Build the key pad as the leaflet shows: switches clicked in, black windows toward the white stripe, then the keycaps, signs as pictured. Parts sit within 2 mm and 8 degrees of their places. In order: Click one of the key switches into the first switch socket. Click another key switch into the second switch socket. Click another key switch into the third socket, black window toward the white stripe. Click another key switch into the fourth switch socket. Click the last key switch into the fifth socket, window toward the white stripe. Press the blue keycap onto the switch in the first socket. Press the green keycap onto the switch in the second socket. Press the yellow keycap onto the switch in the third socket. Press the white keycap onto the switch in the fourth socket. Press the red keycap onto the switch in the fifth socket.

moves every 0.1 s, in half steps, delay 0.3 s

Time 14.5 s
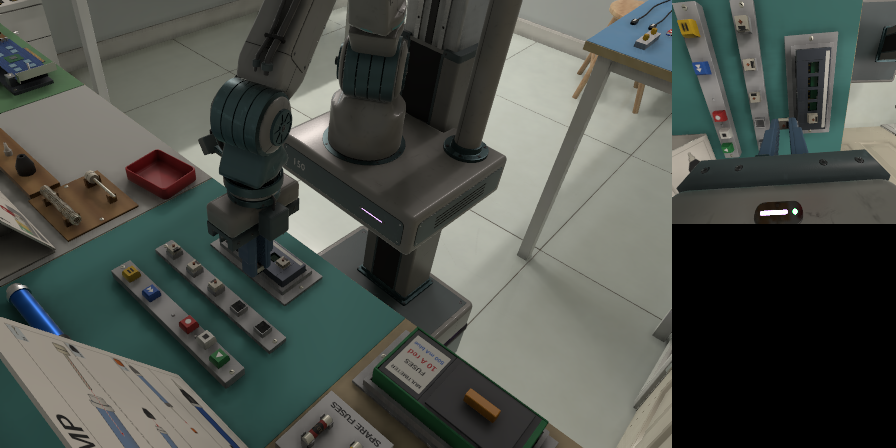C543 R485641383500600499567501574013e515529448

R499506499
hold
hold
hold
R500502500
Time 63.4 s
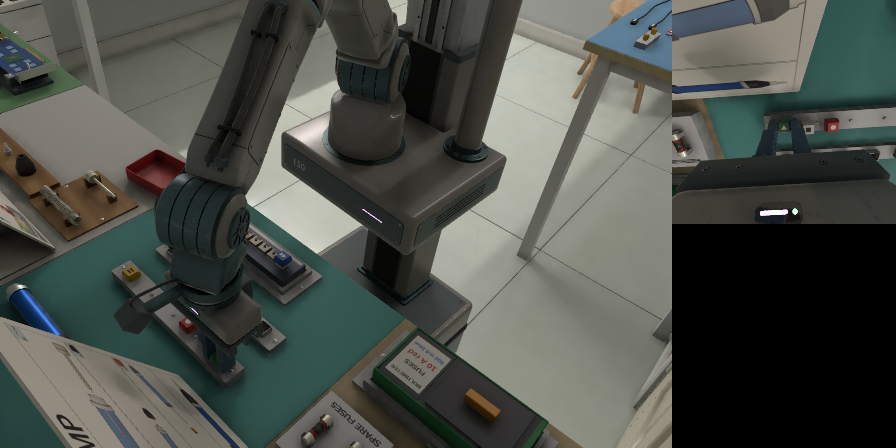C543 R476650349500600500426500567018e501548423

R500498500500500500490
hold
R500494500
R500490500
R500484500
R500480503500502500500
R503474513500514500500
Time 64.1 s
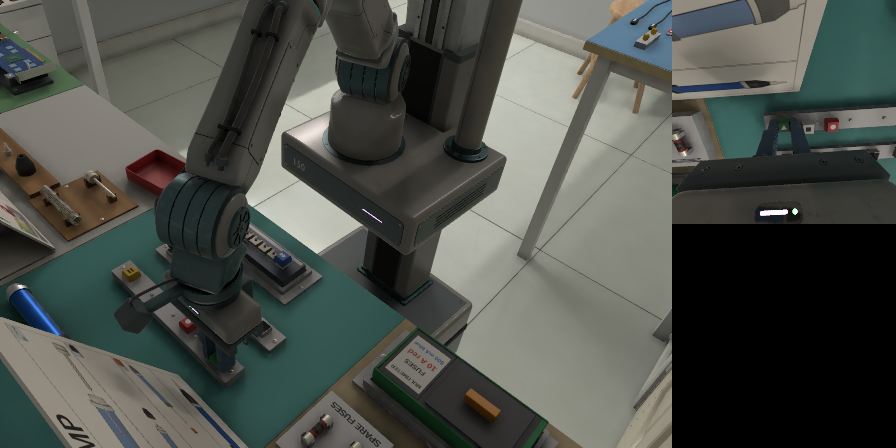C543 R476649349500600500426500567017e502548423

R510470529500530500500
R517472555500558500500
R522476576500580500500
R527480588500592500500
R529484590500594500500
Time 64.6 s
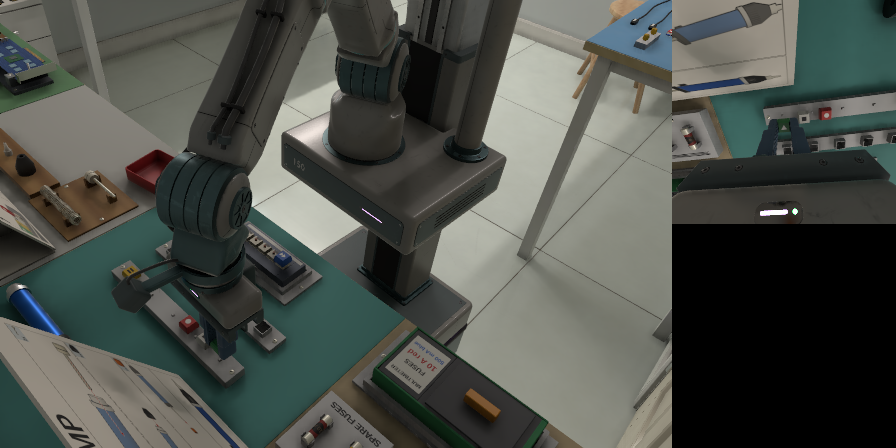C543 R476644352500600500433500574017e504545426

R526488589500596500500
R526492589499596499500
R526498589500594497500
R526502587501590499500
R520508568501572499500
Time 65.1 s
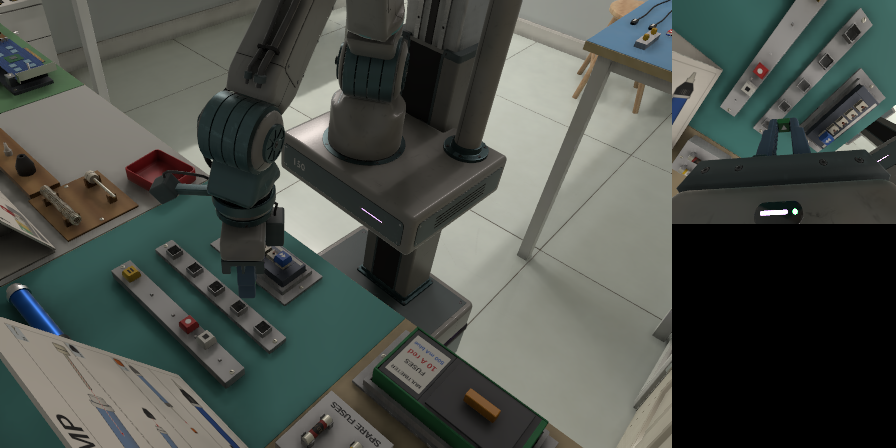C543 R483639373499600500503500600017e514533441

R514510546500550500500
R506512522500526500500
R501510507
R500508500
R500506500
